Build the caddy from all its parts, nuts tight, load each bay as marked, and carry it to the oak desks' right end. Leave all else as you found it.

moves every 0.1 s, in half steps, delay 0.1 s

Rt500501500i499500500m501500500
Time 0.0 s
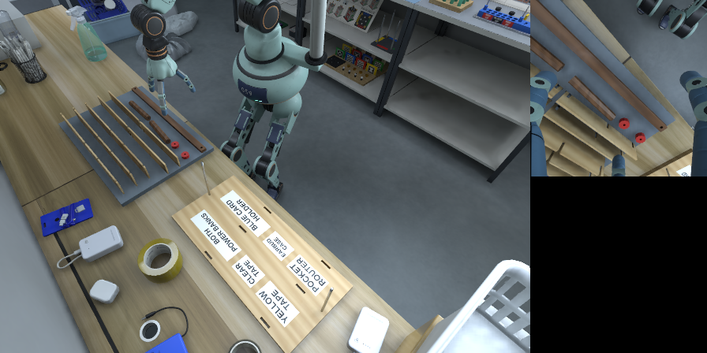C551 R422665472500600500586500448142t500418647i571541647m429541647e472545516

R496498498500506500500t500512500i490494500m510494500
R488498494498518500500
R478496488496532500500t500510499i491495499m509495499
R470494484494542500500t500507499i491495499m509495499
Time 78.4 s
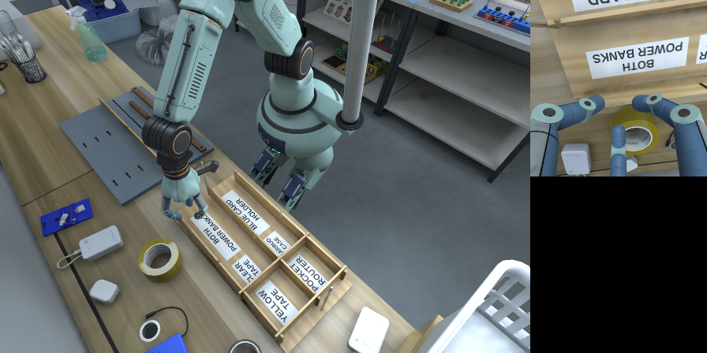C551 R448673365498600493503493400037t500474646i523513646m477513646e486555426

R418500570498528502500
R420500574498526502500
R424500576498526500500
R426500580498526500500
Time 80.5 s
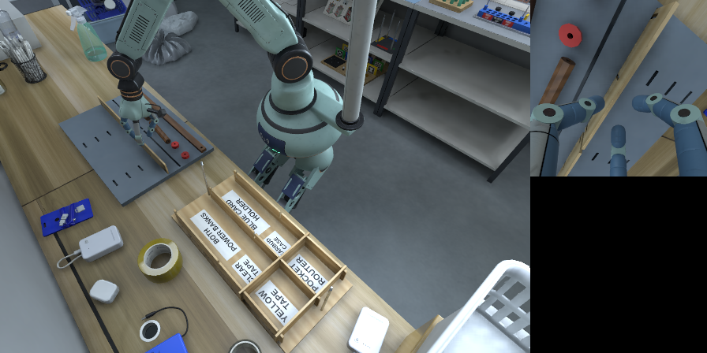C551 R402679438489599490428485432037t500474646i523513646m477513646e469553453

R500526500
R500534500500502502500
R502536500
R504532502
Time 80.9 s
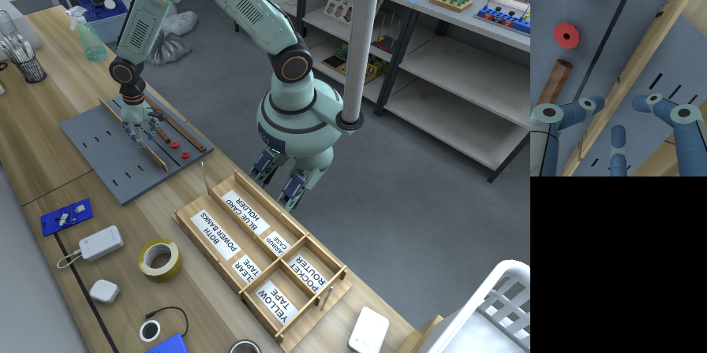C551 R402684438489599490428485433037t500474646i523513646m477513646e466556452

R504526504
R502514502
hold
hold
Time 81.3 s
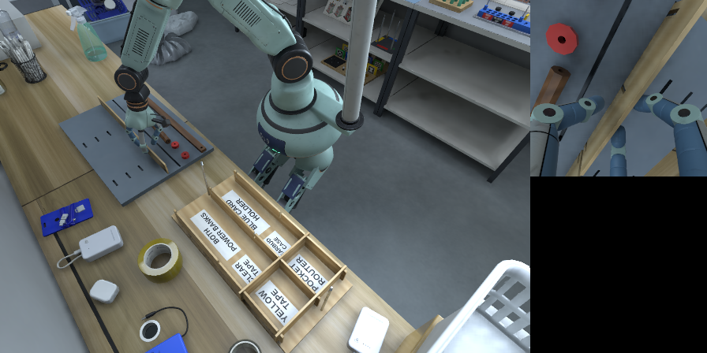C551 R403689438488599490428485433037t500474646i523513646m477513646e464558451

hold
Rt500513501i491495500m510495500
Rt500514501
Rt500515499
Rt500513497i496498500
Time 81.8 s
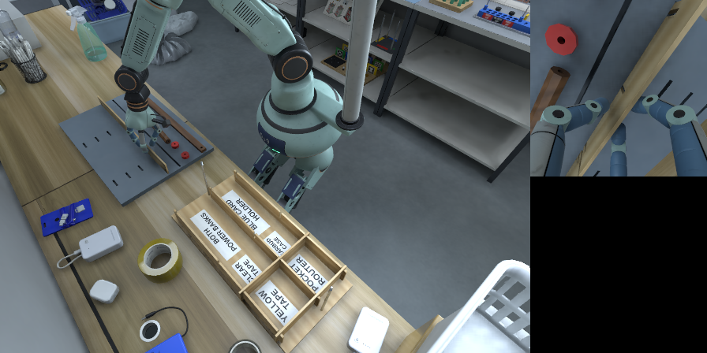C551 R403689438488599490428485433016t500487647i515509647m485509647e464558451

hold
Rt500509497i498498500m502498500
Rt500512496i497496500m502496500
Rt500514494i496494499m502494499
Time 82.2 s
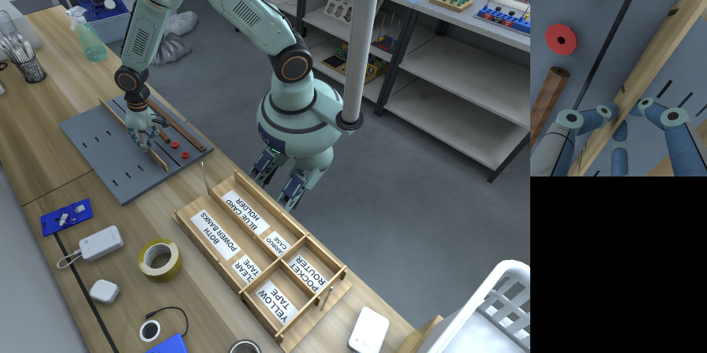C551 R403689438488599490428485433012t500493646i514510647m486510647e464558451

Rt500515492i495492497m502491497
Rt500515491i495490495m503489496
Rt500515490i495488494m503487495
hold
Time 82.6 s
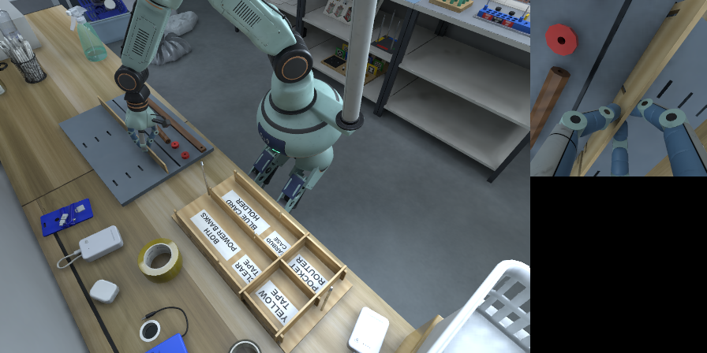C551 R403689438488599490428485433010t500495646i513510647m486510647e464558451

R500496500
R500482500
R500466500
R500454494500496500500
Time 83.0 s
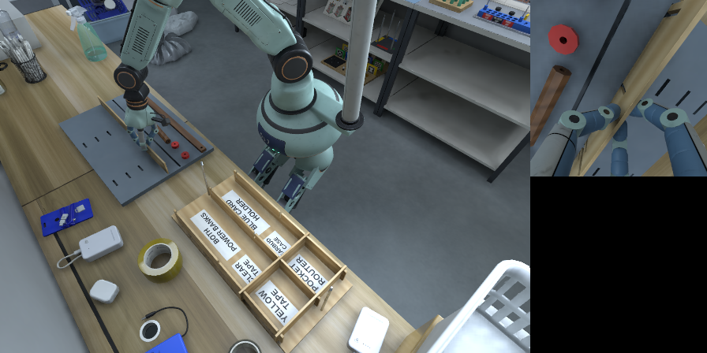C551 R403684438488599490428485432010t500494646i513510647m486509647e466556452

R502448482500492500500
R506446458500484500500
R510448434500474500500
R514450418500466500500
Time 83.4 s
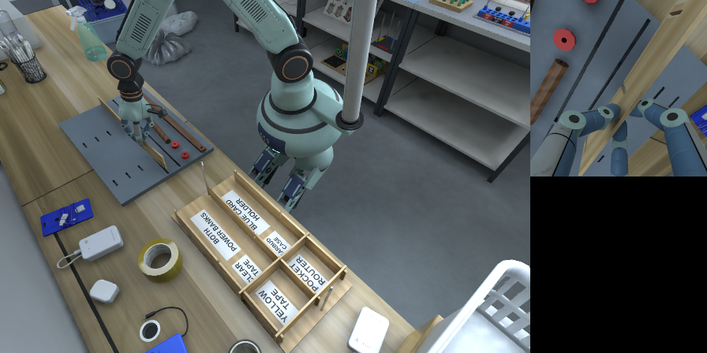C551 R404674430490599489436485424010t500494646i513510647m486509647e473552451

R515448410500462500500
R521454408500464498500
R529462402500464498500
R537474402500466500500
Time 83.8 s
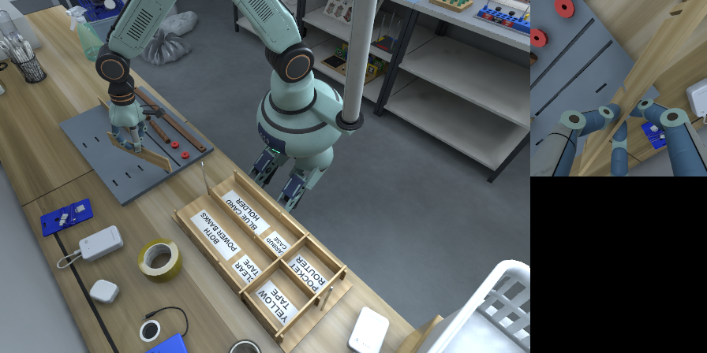C551 R410663407494599487462486409010t500494646i513510647m486509647e478550446

R545484402498468500500
R551494404498470498500
R555498404498472498500
R559500410498472500500
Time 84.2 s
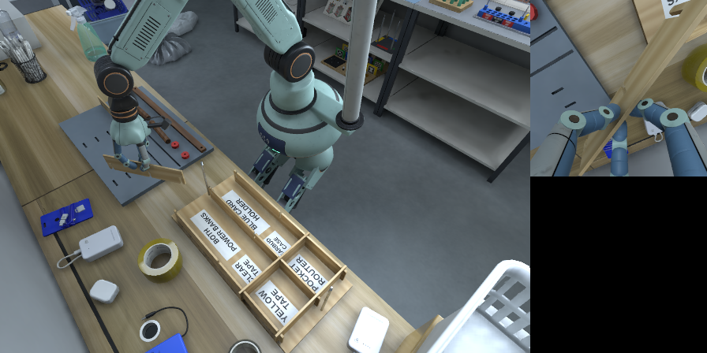C551 R422662386497599486483485403010t500494646i513510647m486509647e481550440

R566500414498470500500
R572500418498470500500
R576500422500470498500
R582500430500470498500
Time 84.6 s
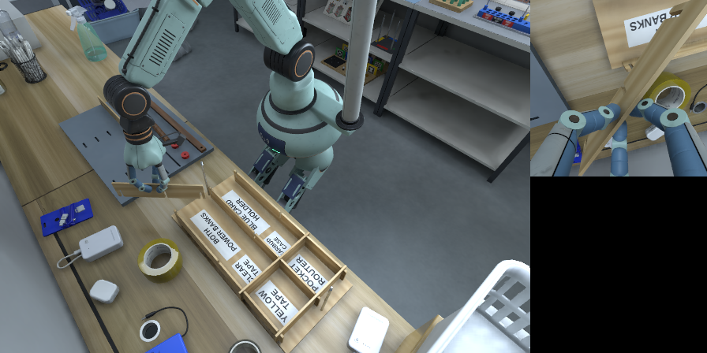C551 R438662368501599486505486401010t500494646i513510647m486509647e485551433

R588500435498470500500
R592500441498470500500
R594502443500468498500
R594506449500468498500
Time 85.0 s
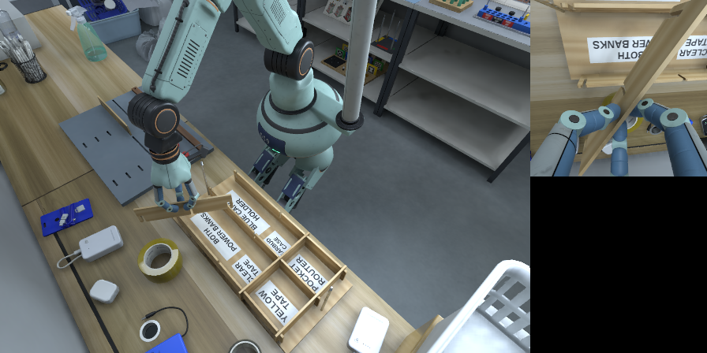C551 R458662356504599486528485405010t500494646i513510647m486509647e490551429

R600512455500466498500
R602518467498464498500
R600522477498462498500
R590524487500464500500
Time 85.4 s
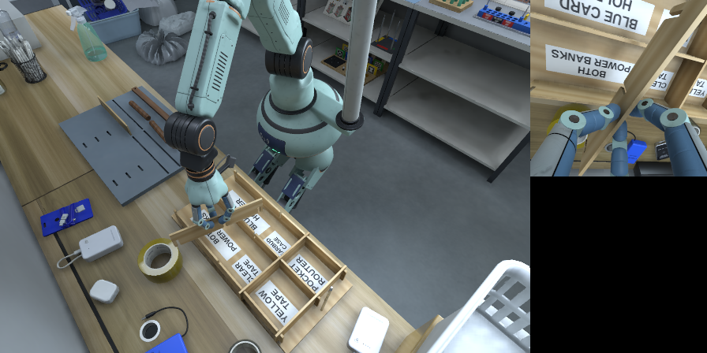C551 R477666350508599487549485414010t500494646i513510647m486509647e496552424

R578524494500468500500
R562522500500476498500
R544516502500482498500
R522510502
